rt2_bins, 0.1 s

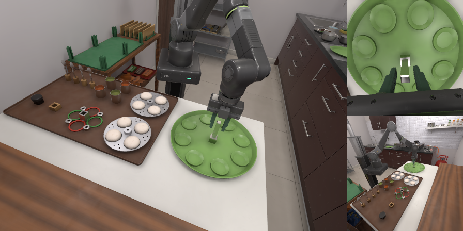R 616 149 89, 0 0 -100, 30 95 0, 34. Base. Camera 1092 -43 552, -74 4 -67, -4 99 10

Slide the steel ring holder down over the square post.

0 128 127 142 128 128 128 176 128 128 128
